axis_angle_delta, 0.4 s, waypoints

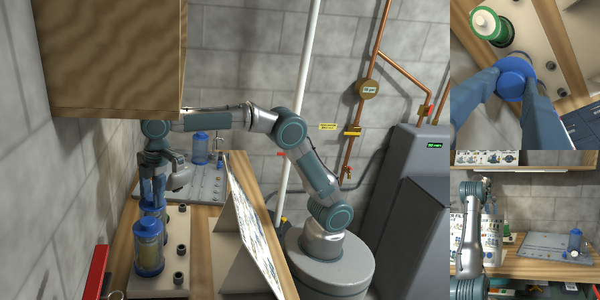R 500 398 191, 0 -1 -100, -96 28 0, 42. Base. Camera 51 1014 720, 34 -84 -42, -91 -40 7

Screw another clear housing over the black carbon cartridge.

position: 1.3 1.5 0.0; rotation: 0.02 -0.01 -1.00 51.6; gripper: 3.2
base: 0.0 0.0 0.0
